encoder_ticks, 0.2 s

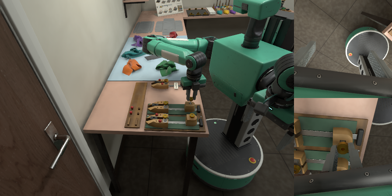R joints 100 16 -81 117 -76 95 -154, 394 26 918, 1 0 -100, -97 22 -1, 22. L joints 149 73 -114 117 120 -112 46, 398 399 1058, 0 0 -100, 0 -100 0, 110. Torso joints 454. Base. Camera 828 599 1492, -25 -74 -63, -93 37 -7
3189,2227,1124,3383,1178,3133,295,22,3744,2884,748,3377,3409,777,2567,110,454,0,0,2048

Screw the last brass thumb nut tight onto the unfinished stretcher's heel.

3188,2226,1123,3383,1176,3132,296,1,3744,2884,748,3377,3409,777,2567,110,454,0,0,2048
